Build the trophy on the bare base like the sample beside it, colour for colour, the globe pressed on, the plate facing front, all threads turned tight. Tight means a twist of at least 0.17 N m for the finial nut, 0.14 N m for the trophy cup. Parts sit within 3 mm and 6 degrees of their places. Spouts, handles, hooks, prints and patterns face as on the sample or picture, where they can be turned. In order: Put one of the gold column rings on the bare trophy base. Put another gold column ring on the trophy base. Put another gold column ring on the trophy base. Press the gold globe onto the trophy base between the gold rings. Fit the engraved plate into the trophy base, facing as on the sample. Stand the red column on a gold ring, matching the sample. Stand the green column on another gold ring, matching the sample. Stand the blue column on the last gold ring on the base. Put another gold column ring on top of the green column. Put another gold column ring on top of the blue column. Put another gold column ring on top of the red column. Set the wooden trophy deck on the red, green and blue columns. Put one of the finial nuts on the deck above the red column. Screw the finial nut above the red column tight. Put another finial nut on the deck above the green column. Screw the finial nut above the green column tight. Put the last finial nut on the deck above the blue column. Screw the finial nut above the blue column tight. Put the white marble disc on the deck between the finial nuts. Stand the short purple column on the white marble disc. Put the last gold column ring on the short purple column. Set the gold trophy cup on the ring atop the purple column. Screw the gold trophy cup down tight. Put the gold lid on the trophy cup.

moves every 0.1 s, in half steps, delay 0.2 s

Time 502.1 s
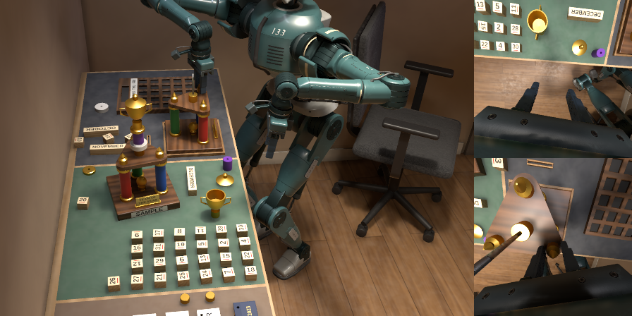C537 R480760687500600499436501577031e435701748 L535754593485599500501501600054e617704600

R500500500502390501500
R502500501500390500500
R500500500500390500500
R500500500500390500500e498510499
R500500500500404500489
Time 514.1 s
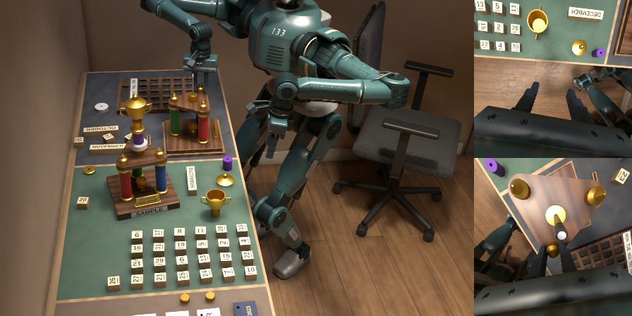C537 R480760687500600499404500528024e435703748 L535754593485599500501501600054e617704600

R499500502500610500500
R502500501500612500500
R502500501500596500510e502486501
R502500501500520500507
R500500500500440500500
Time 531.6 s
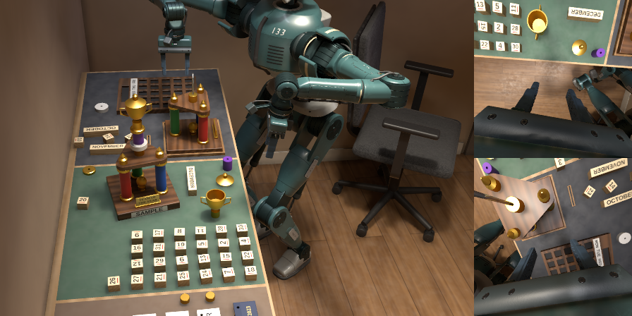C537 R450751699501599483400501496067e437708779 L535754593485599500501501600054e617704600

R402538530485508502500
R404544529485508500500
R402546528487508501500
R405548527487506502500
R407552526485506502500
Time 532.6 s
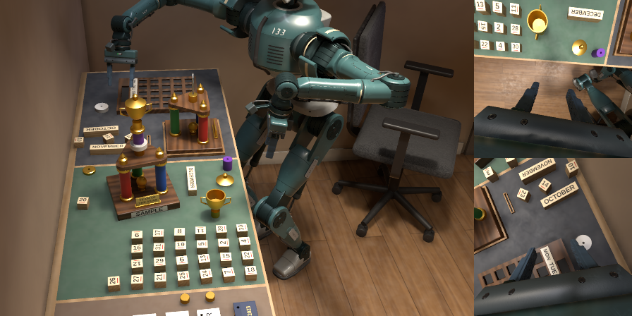C537 R399777714496590457400500509067e445718798 L535754593485599499501501600054e617704600

R436550513489506503500
R451544511491504504500
R469536506
R487522502
R496512501
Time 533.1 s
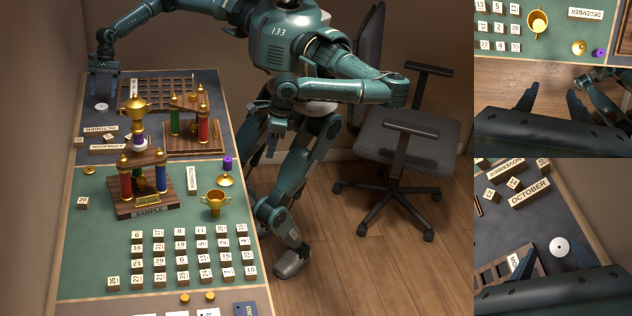C537 R386788717494587451401500512067e443723793 L535754594485599499501501600054e617704600

hold
R500502500
hold
hold
R497514497
R495530495
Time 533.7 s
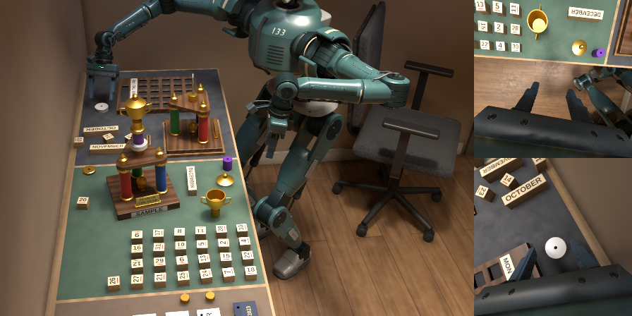C537 R386790717493587451401500513067e442724793 L535754593485599500501501600054e617704600

R495540495
R497538497498500499500
R499532498
R500522500
R500510500
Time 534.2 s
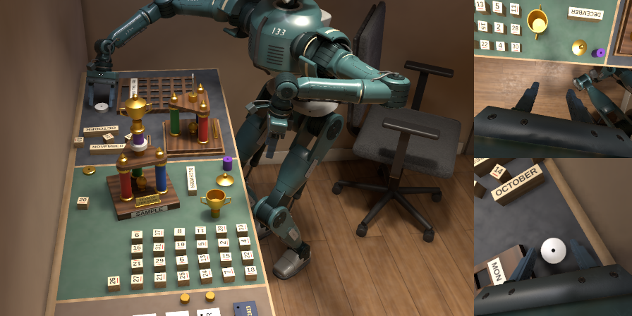C537 R385799716494587450401500512067e441727790 L535754593485599500501501600054e617704600

hold
hold
R502500501500500500460
R500500500500500500460
R500500500500500500460
R500500500500500500460
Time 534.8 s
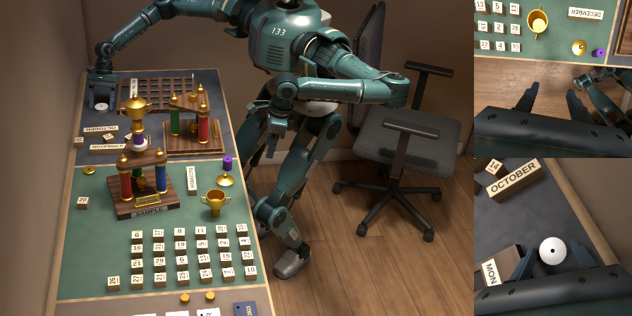C537 R385800716494586450401500513061e441728790 L535754593485599500501501600054e617704600

R500500500500500500460
R500500500500500500490
R500500500500500500490
R500500500500500500490
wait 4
R500478500
R502456499
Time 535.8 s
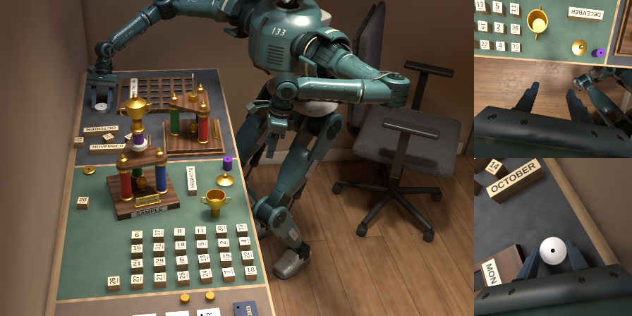C537 R385800716494586450401500513049e441728789 L535754593485599500501501600054e617704600

R512436493500496500500
R529432485500490500500
R553430474500480500500
R573434465500472500500e504474514
R582436459501468498500
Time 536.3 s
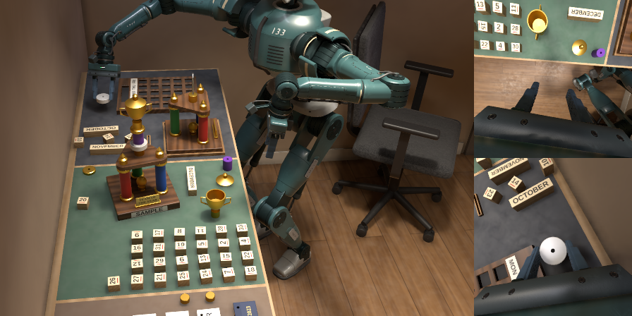C537 R393783712499587450400500502049e443723794 L535754593485599500501501600054e617704600

R584434460501468498500
R584436462500468500500
R586436460500468500500
R584436460501470498500
R584434460501468498500
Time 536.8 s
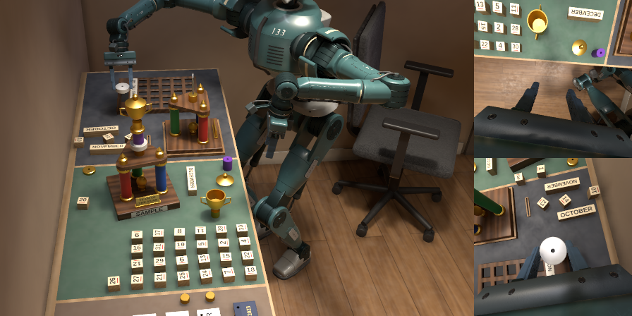C537 R414768702511587452403499476049e443718794 L535754593485599499501501600054e617704600

R584434460499468498500
R584436462498468499500
R584436462500468500500
R584436462500468500500e483476458
R584436462501470498500e483468449
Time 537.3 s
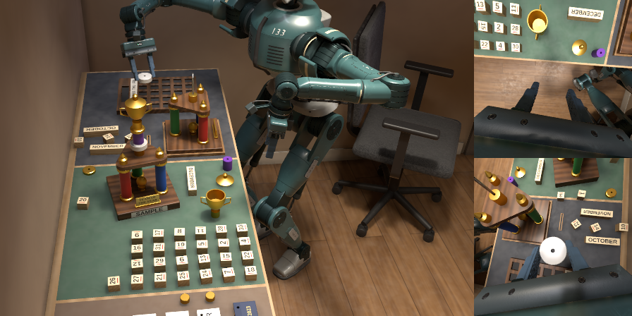C537 R438749691526587458416500446049e439714787 L535754593485599499501501600054e617704600

R584436462501470498500
R579440464500470500500
R574442467500472500500
R562452474501478498500
R550464477499482498500
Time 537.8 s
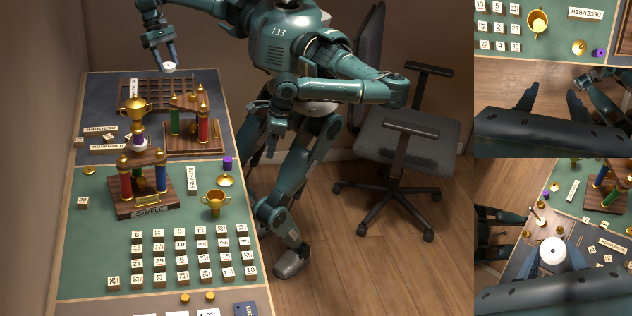C537 R458734682536587466431500427049e435707773 L535754593485599499501501600054e617704600

R534480483498486499500
R522494490500492500500
R512502495500496500500
hold
hold
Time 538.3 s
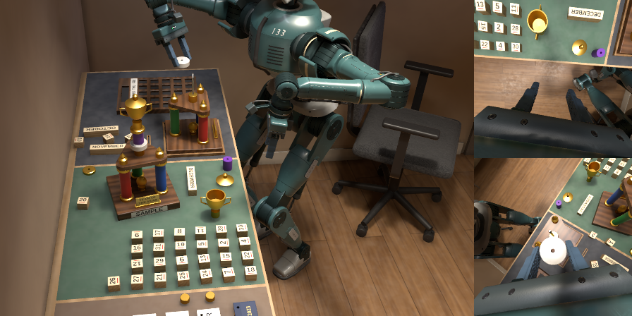C537 R467729678540587470440500420049e435704765 L535754593485599499501501600054e617704600

R500502500
hold
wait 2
R508500494
R516502488
R523504484
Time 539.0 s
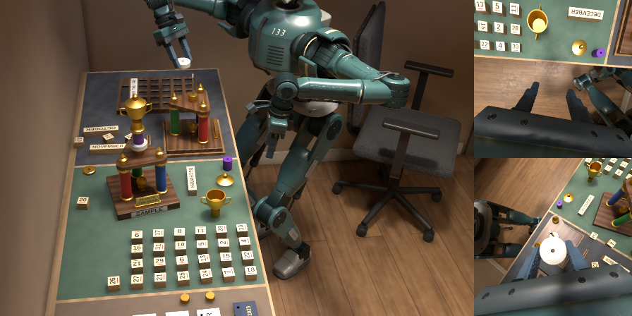C537 R467730678540587470440500420049e435704765 L535754594485599499501501600054e617704600

R526504482
R526504482
R523504484
R518504488
R510506493
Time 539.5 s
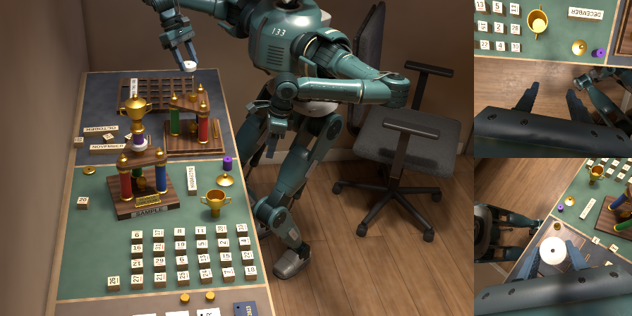C537 R474731673540587470440500420049e434704759 L535754593485599500501501600054e617704600

R505508495
R502510499
R500510500
R500512500
R500514500e499502502
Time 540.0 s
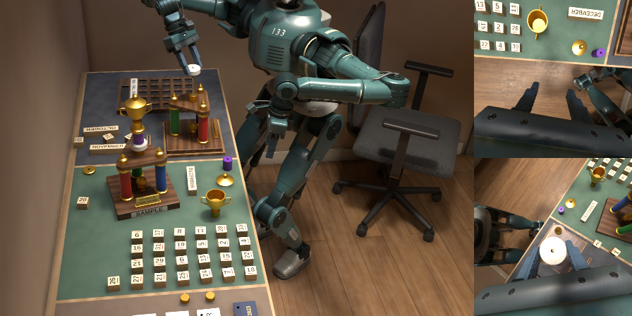C537 R475733672540587470440500420049e434705758 L535754593485599500501501600054e617704600

R500518500e499502502
R500518500e499506504
R500518500e499508504
R500512500e499504502
hold
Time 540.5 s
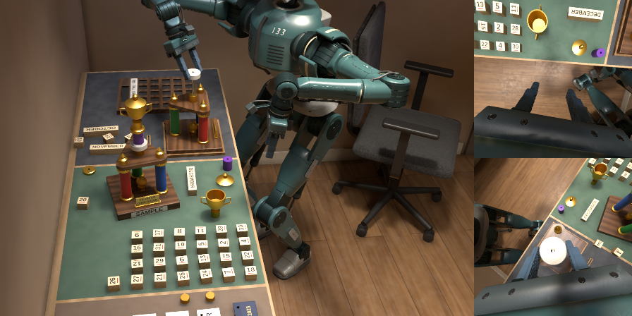C537 R475737672540587470440500420049e434706759 L535754594485599500501501600054e617704600

hold
hold
R498504499
R496502499
R498502499
R501502498
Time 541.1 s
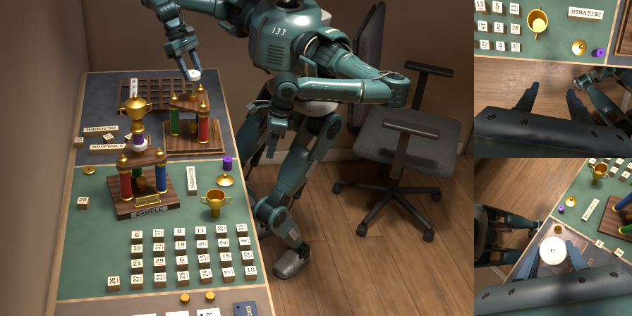C537 R475737672540587470440500420049e434706759 L535754593485599500501501600054e617704600

R502500499
R504498501
hold
R501498502
R499498502
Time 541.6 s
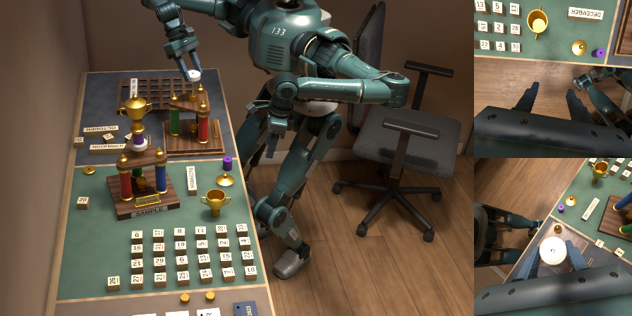C537 R475738672540587470440500420049e434706759 L535754593485599500501501600054e617704600

R498500501
R498502499
R501504498
hold
hold
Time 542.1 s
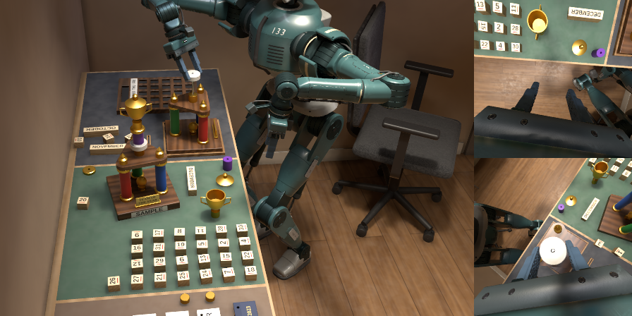C537 R475738672540587470440500420049e434706759 L535754593485599499501501600054e617704600

hold
R500508500
R500522500
R500540500
R500552500
R500552500
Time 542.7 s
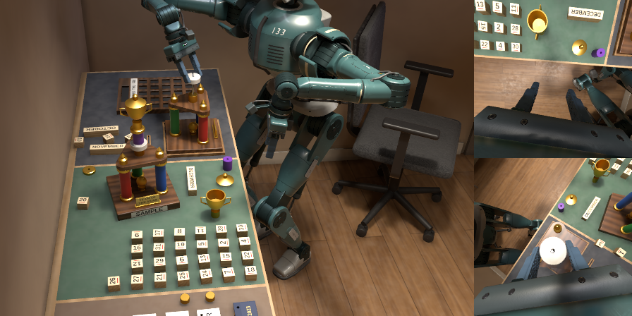C537 R475743672540587470440500420049e434708759 L535754593485599500501501600054e617704600

R502544501
R502532501
R500520500
R500512500
hold
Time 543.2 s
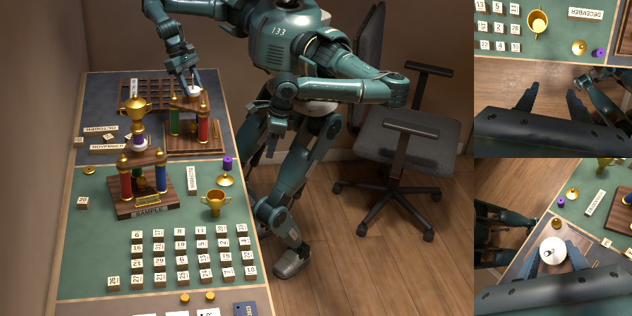C537 R475753672540587470440500420049e433713760 L535754593485599500501501600054e617704600

hold
R500500500
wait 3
R500500500500500500513
hold
hold
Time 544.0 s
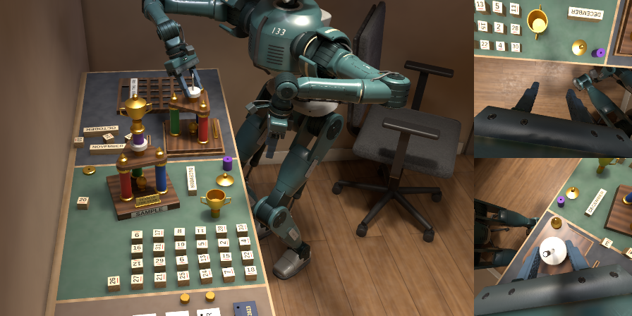C537 R475753672540587470440500420052e433713760 L535754593485599500501501600054e617704600

hold
R498494501 L496504505500498500500
R492478506 L487512517499494502500
R484462512 L476526533499490502494
R474450520500502500500 L463538550501486504500
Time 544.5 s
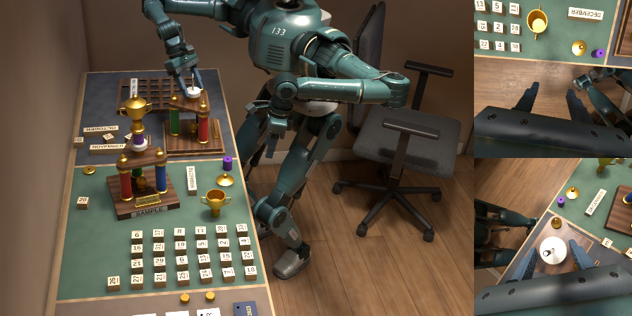C537 R474750673540587470440500420062e433713761 L533755596484599499498501600053e617703600

R461450526500510500500 L453546562500482506500
R446464537500520500500 L449552569500480506500
R435482544500528500500 L446552572500480506500
R426490549500532500500 L446554572500478506500
R423492553502536501500 L447552570498478506500
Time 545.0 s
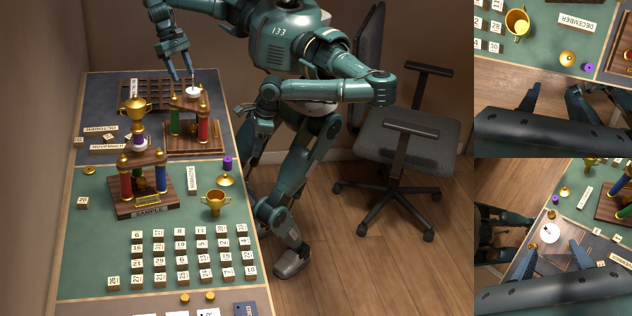C537 R463741681535587465430500429062e435710773 L521767611481598496483500599048e603700595

R420494554502538501500 L449550569498480506500
R422494555500536500500e526498568 L453546563500482506500
R420494554499536502500 L459544557500482506500
R423492553501536502500 L466540545499484504500
R422492555502536501500 L477536531499490504500
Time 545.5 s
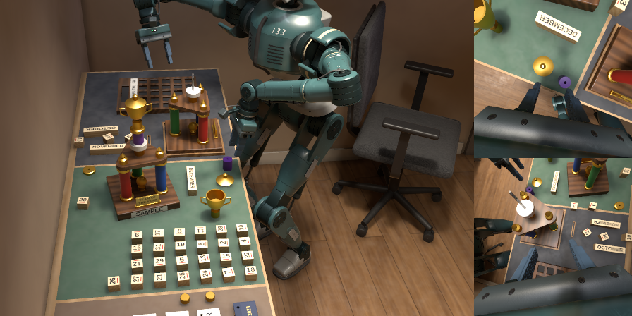C537 R442739695522587455410500456062e441710791 L508780628477597491466500594048e578699593

R420492554502536501500 L486528519499494502500
R422492555502536501500 L493516509
R422494555502536501500 L498508501
R421494557502536501500
R424494553500536500500
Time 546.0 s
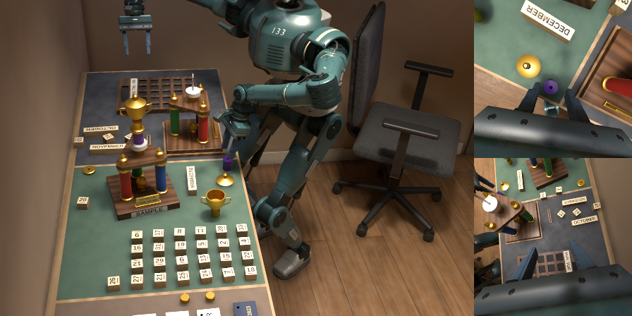C537 R420737710506588452401500488062e447712801 L504786633477597490461500592048e568703594

R430494549499534502500
R440494541501528502500 L500500500
R458496530502518501500
R474498520500512500500
hold
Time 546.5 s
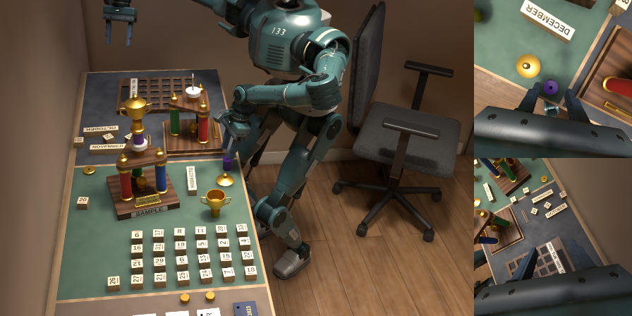C537 R404736722493588453401500515062e450712805 L504787633477597490461500592048e569703594

hold
R501500498
hold
R500500500 L501506498
L499522496
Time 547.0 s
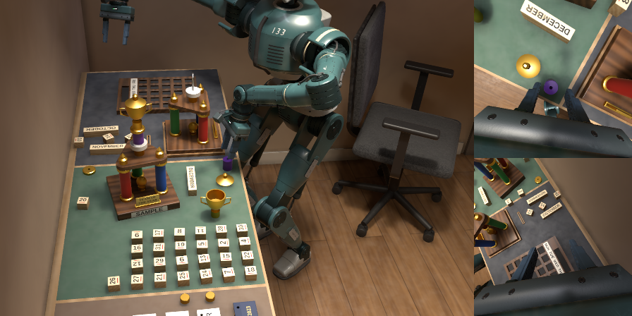C537 R402736723491588453402500518062e450712805 L504787633477597490461500592048e569703594

L500538494
L499548498
L500546500
L500536500
L501522498
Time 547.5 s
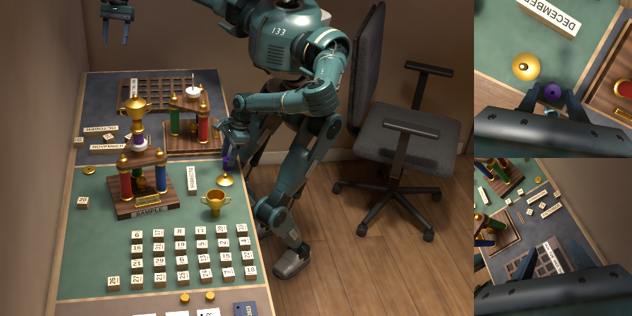C537 R402736723491588453402500518062e450712805 L504796632477597490461500592048e566709593

L500510500
hold
hold
L500500500500500500460
L500500500500500500460
L500500500500500500460
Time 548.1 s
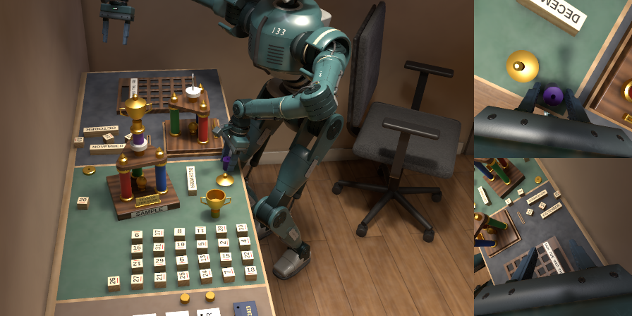C537 R402736723491588453402500518062e450712805 L504799632477597490461500592048e566711593

L500500500500500500465
hold
hold
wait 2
L500480500e507482498
L500458500e511466499
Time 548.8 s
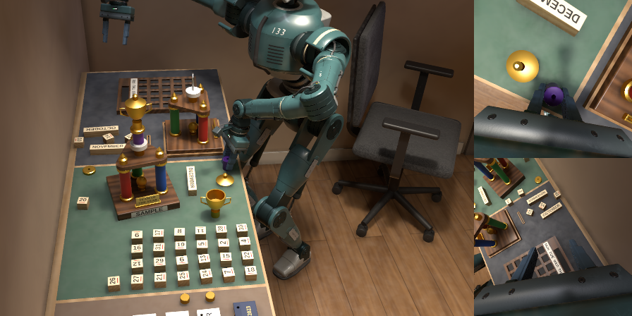C537 R402736723491588453402500518062e450712805 L504799632477597490461500592030e566711593

L498440506500504500500e512460501
L498430516500508500500e509458505
L493420533500516500500e502454507
L489414547500524500500e492450512
L485412554500530500500e487448515
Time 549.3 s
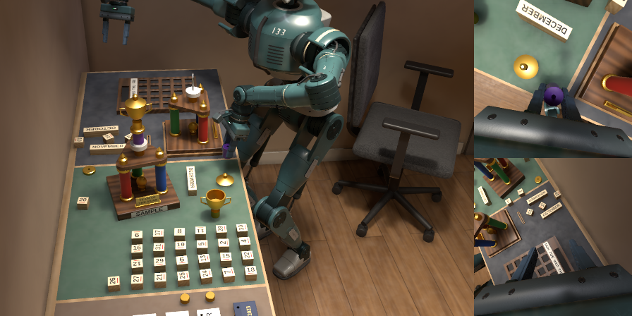C537 R402736723491588453402500518062e450713805 L503783636475597491467500594030e568701594

L482412555502532501500e484450518
L478412554502530501500
L473412551500528500500
L468412547500528500500
L464412546500530500500
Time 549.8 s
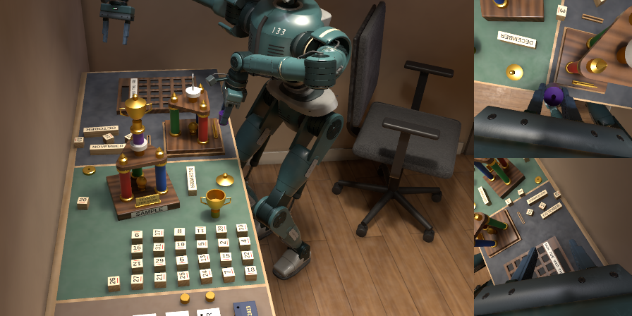C537 R402736723491588453402500518062e450712805 L498759650474596498493500600030e563688599

L460412545502530501500
L456416546502528501500
L453424547500528500500e461470535
L454434545500528500500
L459446540500524500500
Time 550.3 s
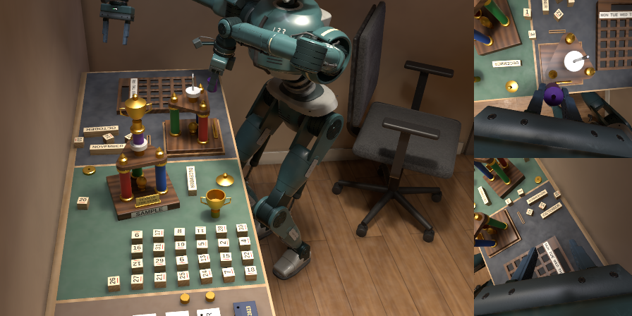C537 R402736723491588453402500518062e450712805 L487736662474597506520500598030e554679607

L468458532500520500500
L477478523499514502500
L485494515501508502500
L491504508500504500500
L495504503500502500500
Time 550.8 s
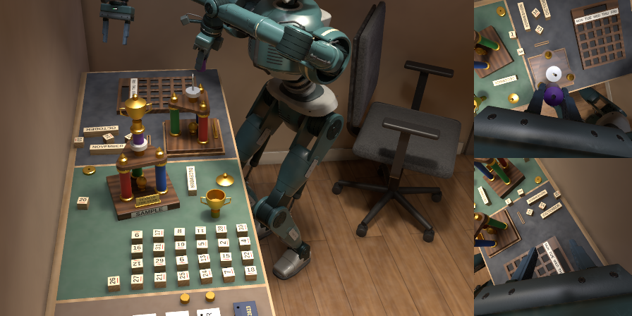C537 R402736723491588453402500518062e450713805 L479727670475596510536500593030e547677613

hold
hold
hold
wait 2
L493504502
L486508506
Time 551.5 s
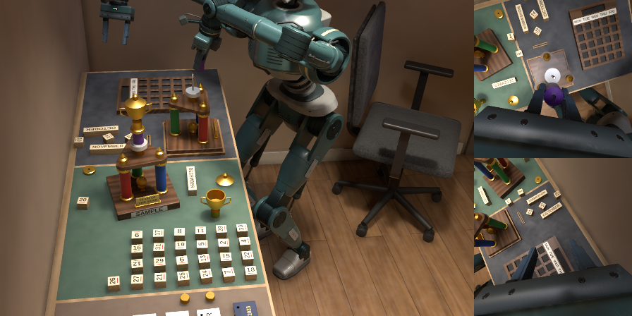C537 R402736723491588453402500518062e450713805 L479728670475596510537500593030e546677613

L479510509
L479508509
L483508508
L488508505
L493508502
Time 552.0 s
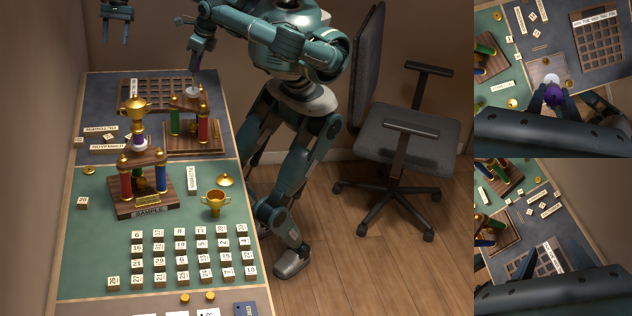C537 R402736723491588453402500518062e450713805 L474730672476596510537500593030e542678615

L498510501
L500512500
L500512500
L500514500
L500518500
